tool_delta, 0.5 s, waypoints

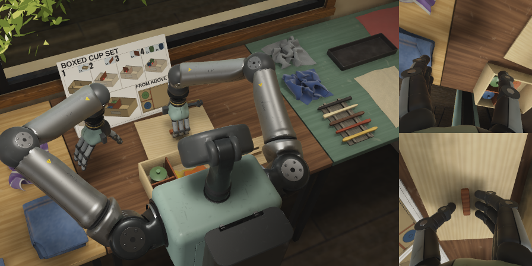R -4 1512 1229, 0 100 -1, 36 0 -93, 37, tips 0 -28 145, 23 26 147, 0 26 146, -23 26 147. L -254 1358 991, 0 100 1, 79 -1 62, 126, tips 0 76 145, 23 -74 147, 0 -74 147, -23 -74 147. Base. Camera 1554, 4 78 62, 100 -5 0

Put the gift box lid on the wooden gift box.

R500500510500500500499t500499500i500500500m500500500r500500500 L500500500500500500500t500500500i500500500m500500500r500501500 B500500500
